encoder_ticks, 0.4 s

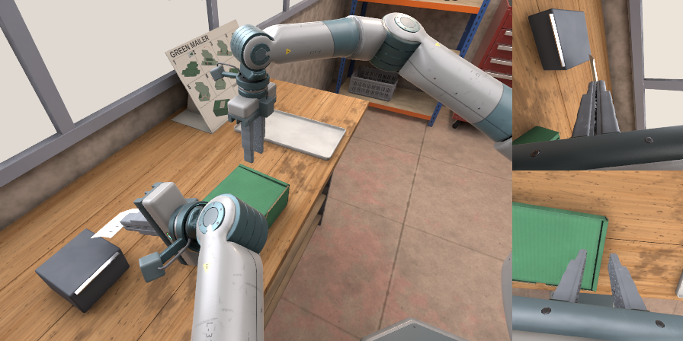R joints 113 17 -103 68 -68 93 -124, 708 -101 145, 0 0 -100, -12 -99 0, 34. L joints 91 44 -77 108 41 -71 154, 801 217 182, 87 -6 -48, 48 -3 88, 0. Torso joints 558. Base. Camera 451 428 606, 32 -68 -66, -91 -43 0
3330,2243,878,2823,1273,3104,639,34,3083,2551,1167,3277,2518,1239,3795,0,558,0,0,2048

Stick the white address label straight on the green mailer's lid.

3329,2244,877,2825,1272,3102,639,34,3099,2429,1175,3359,2522,1067,3899,0,559,0,0,2048
